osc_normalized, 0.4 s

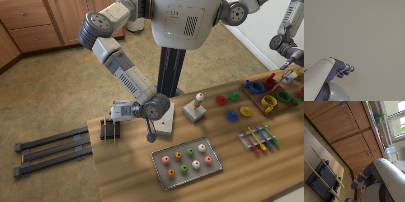R 542 -232 96, -41 -27 -87, 27 -95 17, 10, tips 15 29 125, 15 64 126, 6 44 74, -10 40 66, -22 39 59. L 371 443 294, 87 -48 -6, -46 -78 -42, 96, tips 15 12 123, 21 -106 124, 4 -106 125, -13 -107 122, -28 -104 102. Base. Camera 921 -95 755, -59 -1 -81, -9 99 5

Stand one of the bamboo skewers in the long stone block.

[0.016, -0.085, -0.090, -0.089, 0.065, -0.083, 0.80, 0.000, 0.000, 0.000, 0.000, 0.000, 0.000, 0.000, 0.000, 0.000, 0.000, 0.000, 0.000, 0.000, 0.000, 0.000, 0.000, 0.000, 0.000, 0.000, 0.000, 0.000, -1.00, 0.000, 0.000, 0.000, 0.000, 0.000, 0.000, 0.000, 0.000, 0.000, 0.000, 0.000, 0.000, 0.000, 0.000, 0.000, 0.000, 0.000, 0.000]
